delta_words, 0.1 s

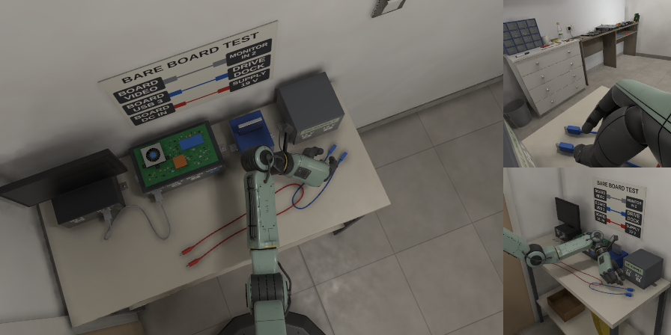R 213 1362 394, 43 74 52, 77 0 -63, 10, tips 19 36 148, 21 76 150, 8 53 90, -13 48 80. Camera 1418, 0 97 26, 100 0 0

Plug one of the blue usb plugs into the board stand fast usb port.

R right 2 down 3 away 3 open 1t500500501i500500500m500500500r500500501
